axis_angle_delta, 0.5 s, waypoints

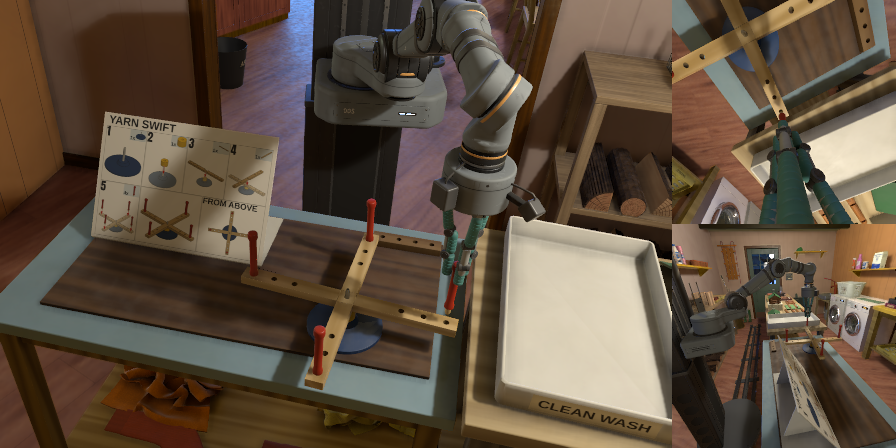R 676 141 190, 0 0 -100, -100 -5 0, 16. Base. Camera 1429 -83 820, -81 3 -59, 0 100 6

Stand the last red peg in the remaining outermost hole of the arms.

position: 0.2 0.1 -2.1; gripper: 0.8
base: 0.0 0.0 0.0
